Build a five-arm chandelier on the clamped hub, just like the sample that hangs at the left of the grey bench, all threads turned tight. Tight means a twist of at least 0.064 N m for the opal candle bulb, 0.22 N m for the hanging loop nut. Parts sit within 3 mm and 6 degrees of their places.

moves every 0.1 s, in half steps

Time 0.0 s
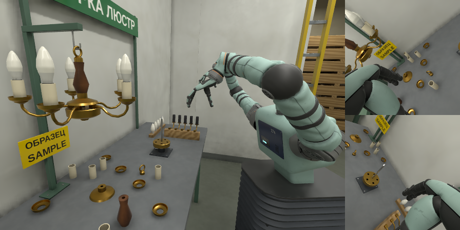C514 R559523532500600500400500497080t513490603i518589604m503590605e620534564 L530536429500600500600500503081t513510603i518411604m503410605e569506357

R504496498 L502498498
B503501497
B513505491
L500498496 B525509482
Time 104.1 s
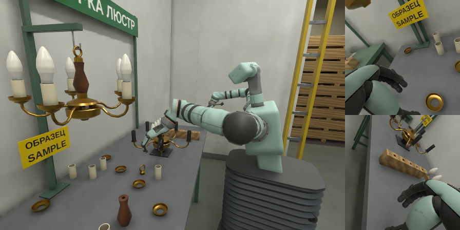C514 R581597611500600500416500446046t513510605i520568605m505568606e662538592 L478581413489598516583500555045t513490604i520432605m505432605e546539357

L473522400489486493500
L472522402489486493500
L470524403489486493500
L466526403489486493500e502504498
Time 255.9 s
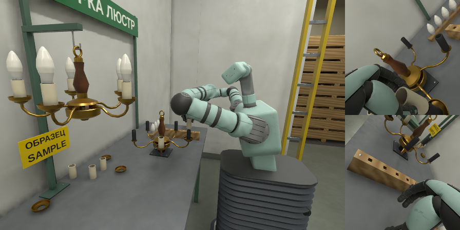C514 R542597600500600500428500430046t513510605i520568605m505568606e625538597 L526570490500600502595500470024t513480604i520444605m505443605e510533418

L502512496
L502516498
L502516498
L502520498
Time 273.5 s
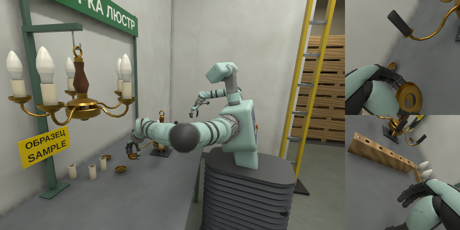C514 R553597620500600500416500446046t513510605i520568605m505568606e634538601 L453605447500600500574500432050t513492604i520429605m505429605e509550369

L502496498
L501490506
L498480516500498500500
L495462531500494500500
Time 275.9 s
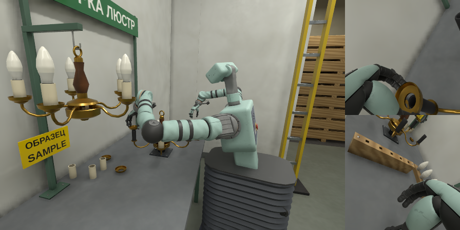C514 R553597620500600500416500446046t513510605i520568605m505568606e634538601 L446580487500600497584498446051t513492604i520429605m505429605e482559406

L502518498
L502520498
L502536498
L502554498
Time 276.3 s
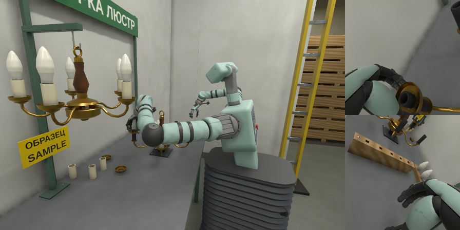C514 R553597619500600500416500446046t513510605i520568605m505568606e634538601 L446588487500600497584498446051t513492604i520429605m505429605e482562405

L502556498
L500548496
L502530498
L502514498
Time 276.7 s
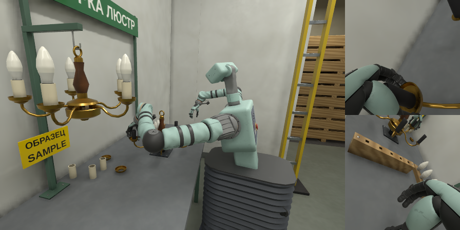C514 R553597619500600500416500446046t513510605i520568605m505568606e634538601 L446597487500600497584498446051t513492604i520429605m505429605e483567404

hold
L502498498
hold
hold
Le498492502
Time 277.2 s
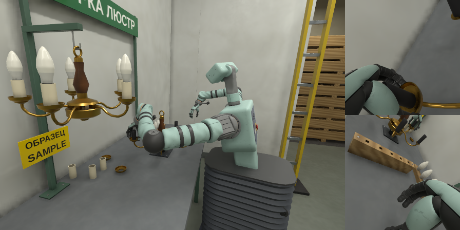C514 R553597619500600500416500446046t513510605i520568605m505568606e634538601 L446597487500600497584498446051t513492604i520429605m505429605e483568404

Le498468498
Le499450494
Le500446498
L502496498500500500500e500450502
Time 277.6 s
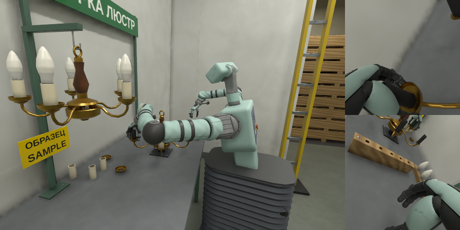C514 R553597619500600500416500446046t513510605i520568605m505568606e634538601 L446597487500600497584498446051t513492604i520429605m505429605e483558402

Le502452502
hold
hold
hold
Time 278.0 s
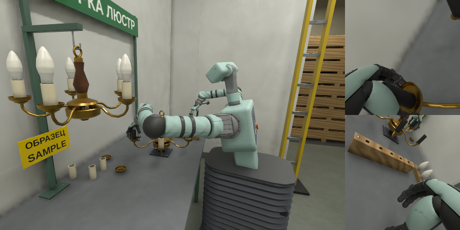C514 R553597619500600500416500446046t513510605i520568605m505568606e634538601 L446597487500600497584498446051t513492604i520429605m505429605e483552402

Lt500490500
Lt500495500i500502500m500502500
Lt500501500i500499500m500499500
hold
Lt500502500i500498500m500498500
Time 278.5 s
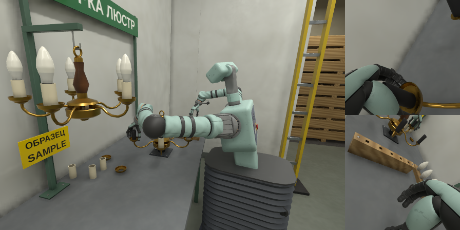C514 R553597619500600500416500446046t513510605i520568605m505568606e634538601 L446597487500600497584498446054t513494604i520428605m505428605e483552402

Lt500502500i500498500m500498500
Lt500503500i500496500m500497500
Lt500508500i500492500m500491500
Lt500508500m500493500
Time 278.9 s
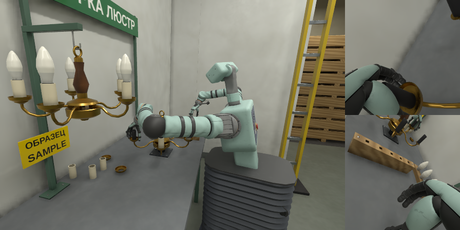C514 R553597619500600500416500446046t513510605i520568605m505568606e634538601 L446597487500600497584498446065t513499604i520422605m505421605e483552402

Li500495500m500495500
hold
hold
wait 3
L500490498
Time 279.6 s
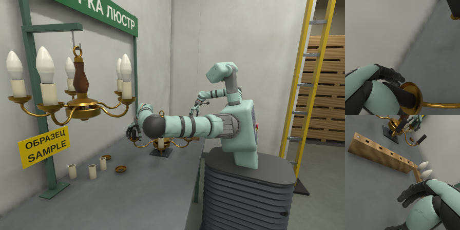C514 R553597619500600500416500446046t513510605i520568605m505568606e634538601 L446597487500600497584498446072t513503604i520418605m505419605e483552402

L502478498
L502460498
L502442498
L502438498t500501500i500499500m500499500
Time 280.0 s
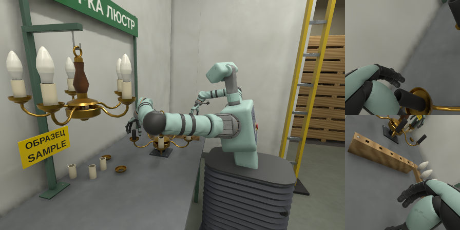C514 R553597619500600500416500446046t513510605i520568605m505568606e634538601 L446588487500600497584498446072t513503604i520418605m505419605e484549402

L500446496t500499500i500501500
L491466489t500499500i500501500
L480490478
L466518467
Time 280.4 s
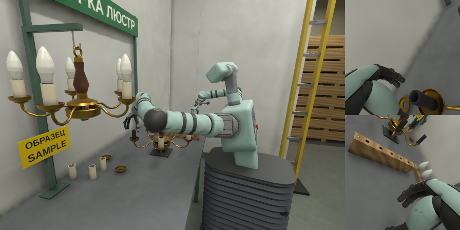C514 R553597620500600500416500446046t513510605i520568605m505568606e634538601 L442583484500600497584498446071t513503604i520419605m505418605e484546402

L454540461502500500500m500501500
L441550458t500501500i500498500m500499500e503524486
L433556459502500502500e499524494
L430556465502500502500e494532505
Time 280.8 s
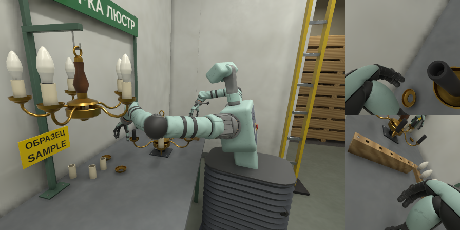C514 R553597619500600500416500446046t513510605i520568605m505568606e634538601 L429595475500600498584499446074t513503604i520417605m505417605e485551398

L424554470
L421552480502500502500
L421550494
L434548507502500502500
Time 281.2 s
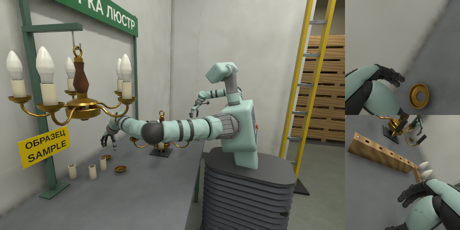C514 R553597619500600500416500446046t513510605i520568605m505568606e634538601 L412607472501600499584499446074t513504604i520417605m505417605e482559405

L453542515
L472532517
L487522513
L497510506
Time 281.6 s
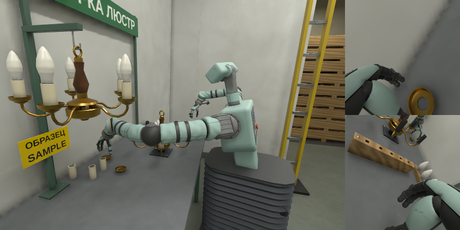C514 R553597619500600500416500446046t513510605i520568605m505568606e634538601 L406614476500600500584499446074t513504604i520417605m505417605e480565413

L500502502
hold
hold
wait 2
L502510498502498500500
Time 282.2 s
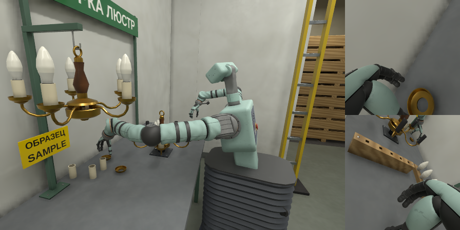C514 R553597619500600500416500446046t513510605i520568605m505568606e634538601 L406614476500600500584500446074t513504604i520417605m505417605e480565414

L502526498
L502536500
L502538500
L504524498
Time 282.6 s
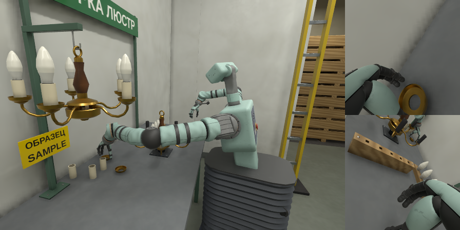C514 R553597619500600500416500446046t513510605i520568605m505568606e634538601 L405622476500600500584500446074t513504604i520417605m505417605e480569415

L504506498
hold
Lt500496500i500503500m500503500
Lt500490500i500509500m500509500
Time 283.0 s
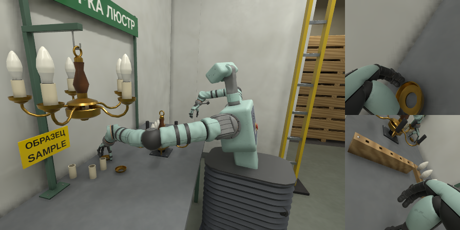C514 R553597619500600500416500446046t513510605i520568605m505568606e634538601 L406623476500600500584500446072t513503604i520418605m505418605e480570414

Lt500487500i500512500m500513500
Lt500496500i500507500m500508500
Lt500494500i500502500m500502500
Lt500490500i499503500m500502500
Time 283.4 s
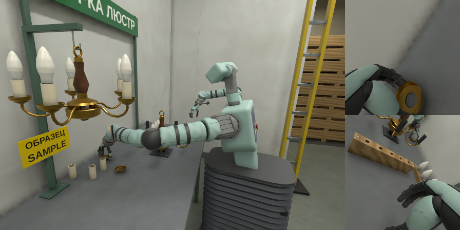C514 R553597619500600500416500446046t513510605i520568605m505568606e634538601 L406623476500600500584500446054t513494604i520427605m505428605e480570414

Lt501487500i499504500m500504500
L502492498i499505500
L502486498t501489499i500507500m500507499
L502478500
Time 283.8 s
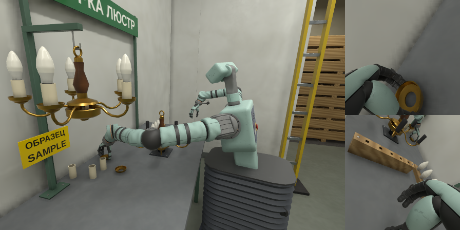C514 R553597619500600500416500446046t513510605i520568605m505568606e634538601 L406622476500600500584500447051t513491605i520427605m505427605e480569414

L502472500
L502474498t500489499m500506499
L502480498
L502488498
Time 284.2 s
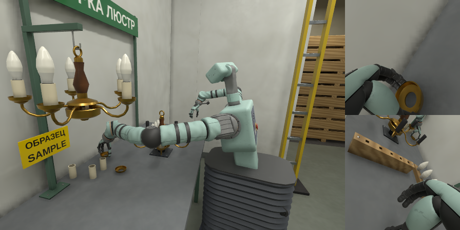C514 R553597619500600500416500446046t513510605i520568605m505568606e634538601 L406618476500600500584500446051t513492605i521428605m505428605e480567414

hold
hold
L502486504500504500500
L503472512500506500500
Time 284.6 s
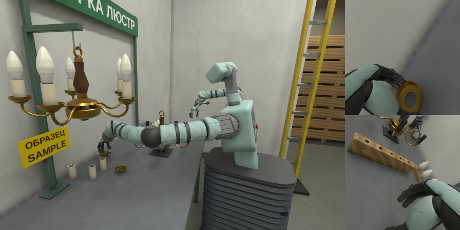C514 R553597619500600500416500446046t513510605i520568605m505568606e634538601 L406616477500600500584500445051t513492605i521428605m505428605e480567414

L505454526500510500500
L508438537500516500500
L517426546500520500500
L526420554502522500500
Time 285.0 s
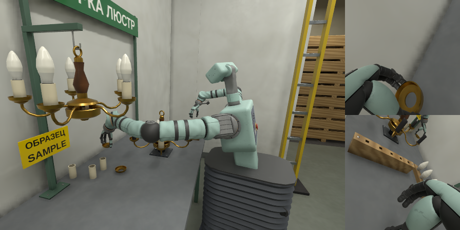C514 R553597619500600500416500446046t513510605i520568605m505568606e634538601 L407604485500600500577500436051t513492605i521428605m505428605e479562419

L534420557502524500500e496466535
L542426558500524500500
L550432559500522500500
L557436560500522500500
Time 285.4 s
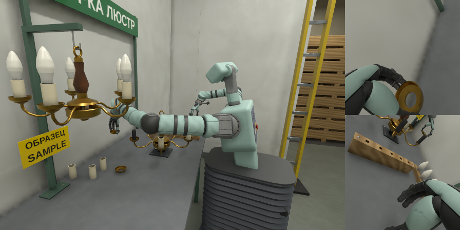C514 R553597619500600500416500446046t513510605i520568605m505568606e634538601 L416588498500600500565500424051t513492605i521428605m505428605e478555425

L561442560500524500500
L563448560502524500500
L567452559502524500500
L571458561502524498500
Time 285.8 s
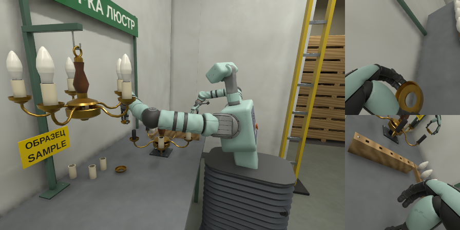C514 R553597620500600500416500446046t513510605i520568605m505568606e634538601 L430577512500600501550501413051t513492605i521428605m505428605e479551430

L573470561500522498500
L577480562500522500500
L579494558502522500500e503496532
L576506550502522498500
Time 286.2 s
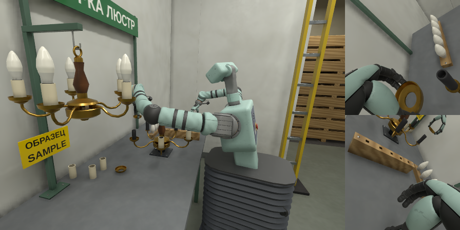C514 R553597620500600500416500446046t513510605i520568605m505568606e634538601 L446573526500600501535501406051t512492605i521428605m505428605e479548437

L567514541502520498500
L553518529500516500500
L536514518500510500500
L523508510502506500500t502489499i499506500
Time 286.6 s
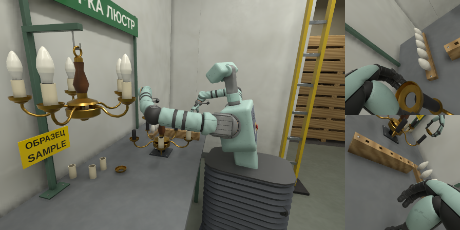C514 R553597620500600500416500446046t513510605i520568605m505568606e634538601 L458577534501600501523500403051t513492605i521428605m505428605e480550441

L512502503
hold
L502496496500500498500
hold
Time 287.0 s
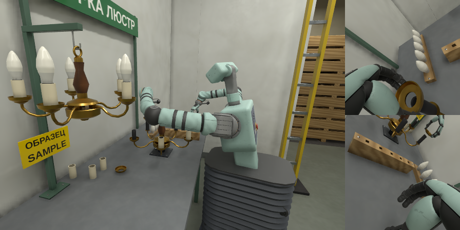C514 R553597619500600500416500446046t513510605i520568605m505568606e634538601 L459578534501600501522501402051t514492605i520428605m505428605e480551441

hold
L500502498
L500506498498500502500
L500510496
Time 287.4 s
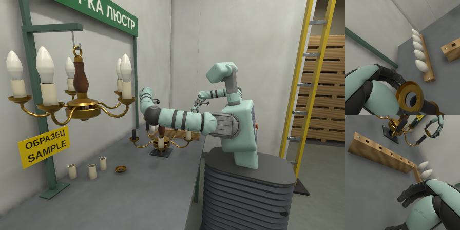C514 R553597620500600500416500446046t513510605i520568605m505568606e634538601 L459579534501600500522500402051t514492605i520428605m505428605e480551442

L500514496t499489499m500505500
L500516496
L502520498
L502538498
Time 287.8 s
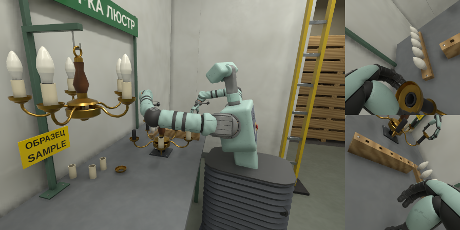C514 R553597620500600500416500446046t513510605i520568605m505568606e634538601 L459583534501600500522500402051t512492604i520428605m505428605e479554441

L502554498
L502556496
L502548496
L502530498
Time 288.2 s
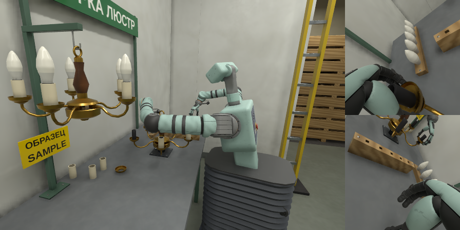C514 R553597620500600500416500446046t513510605i520568605m505568606e634538601 L459595534501600500522500402051t512491604i520428605m505428605e479560440

L500514498
hold
hold
hold
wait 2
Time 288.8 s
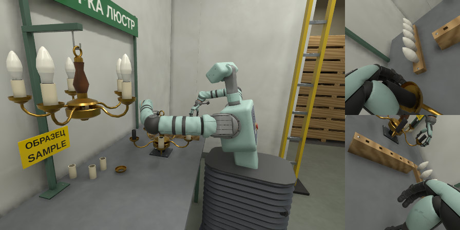C514 R553597620500600500416500446046t513510605i520568605m505568606e634538601 L459597534501600500522500402051t512492604i520428605m505428605e479562440

Lt501494500i500503500m500503500
Lt500501500i500501500m500501500
Li500499500m500499500
Lt500501500i500498500m500498500
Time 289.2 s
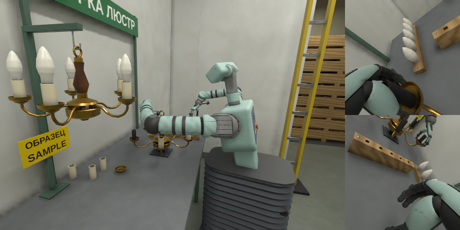C514 R553597620500600500416500446046t513510605i520568605m505568606e634538601 L459597534501600500522500402054t513494604i520427605m505427605e479562440

Lt500501500i500497500m500497500
Lt500502500i500497500m500497500
Lt500509500i500492500m500492500
hold
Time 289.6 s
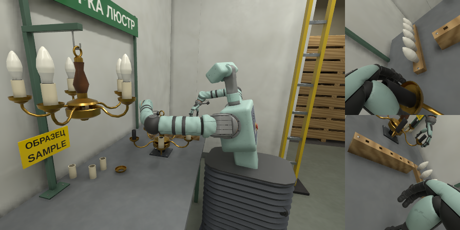C514 R553597620500600500416500446046t513510605i520568605m505568606e634538601 L459597534501600500522500402065t513499605i521421606m506421606e479562440

hold
hold
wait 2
L502490496
L502476496
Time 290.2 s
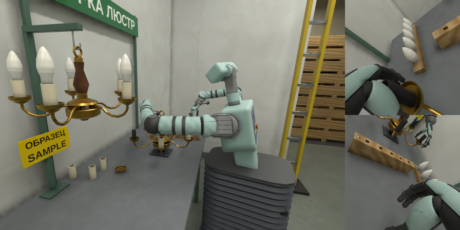C514 R553597620500600500416500446046t513510605i520568605m505568606e634538601 L459597534500600500522500402072t513503604i521418606m506418605e479561440

L502456498
L502434498
L497428494t500501500i499499500m500499500
L491436487500496500500
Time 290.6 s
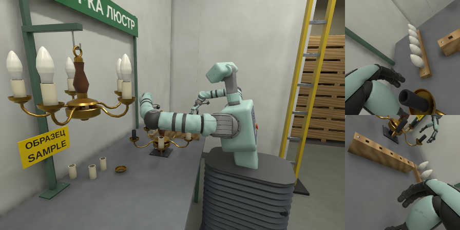C514 R553597620500600500416500446046t513510605i520568605m505568606e634538601 L458585534501600500522500402073t513503604i520418606m506418605e479555441

L473458471500492500500
L446482449500488500500
L431502433500486500500
L428514425500484500500
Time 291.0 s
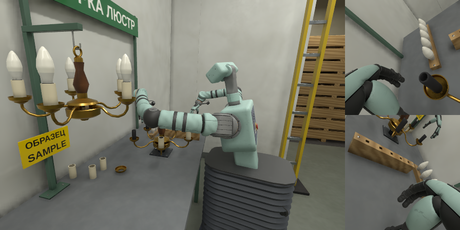C514 R553597620500600500416500446046t513510605i520568605m505568606e634538601 L448580525501600500530500405074t513504604i520417605m506418605e479553435

L427524421500482500500e497510454
L431530419500482502500
L437532416500482502500
L445534413500482500500
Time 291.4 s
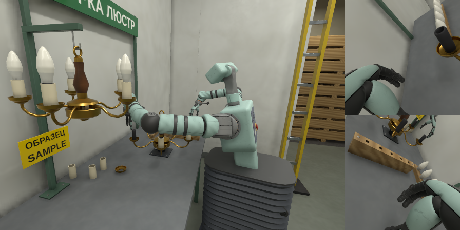C514 R553597620500600500416500446046t513510605i520568605m505568606e634538601 L432587507500600500543500409074t513504604i520417606m506418605e478556423

L454540408500482500500
L466544405500482500500
L482546403498482500500
L498546402498484500500
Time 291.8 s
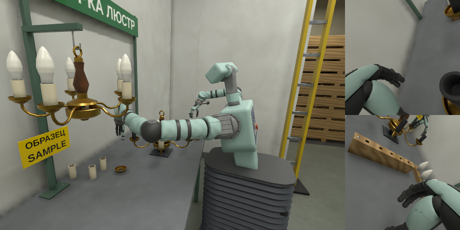C514 R553597619500600500416500446046t513510605i520568605m505568606e634538601 L425597487500600500555500416074t513504604i520417606m506418605e481560409

L514544400500484500500
L526542403500482500500
L534540404500482500500
L536538402500484498500
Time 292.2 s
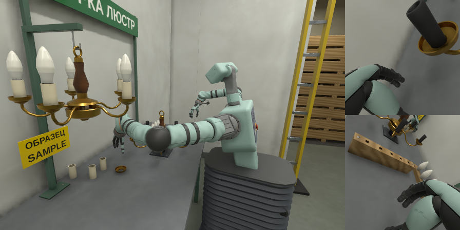C514 R553597619500600500416500446046t513510605i520568605m505568606e634538601 L429607466499600500565501424074t513504604i520417606m506418605e489560389

L533530410500484498500
L526524423500486498500
L518518440500490498500
L512510461500494500500
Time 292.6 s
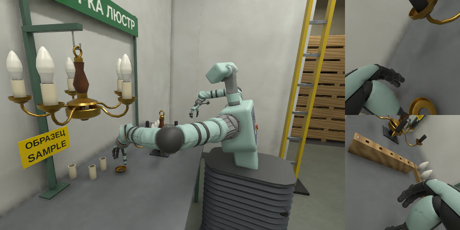C514 R553597619500600500416500446046t513510605i520568605m505568606e634538601 L435613449500600501573501431074t513504604i520417606m506418605e499555377

L508502479
L503498490
hold
hold
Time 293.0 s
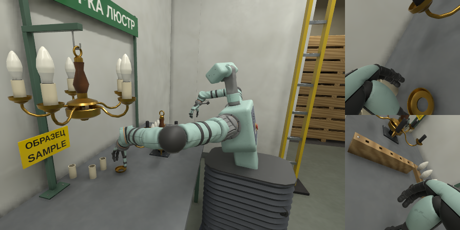C514 R553597619500600500416500446046t513510605i520568605m505568606e634538601 L435614446500600501573501432074t513504604i520417606m506418605e500554376

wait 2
L502498500
hold
L500498500
hold
L502496500
hold
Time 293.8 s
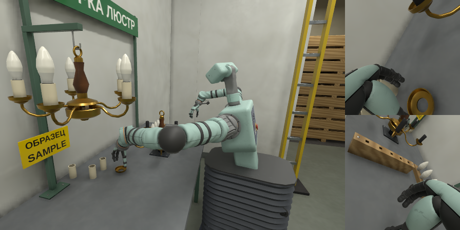C514 R553597619500600500416500446046t513510605i520568605m505568606e634538601 L435614446500600500573500432074t513504604i520417606m506418605e500554376

L502500500
L502512500500498500500
L502524500
L502534500498500500500e491514509
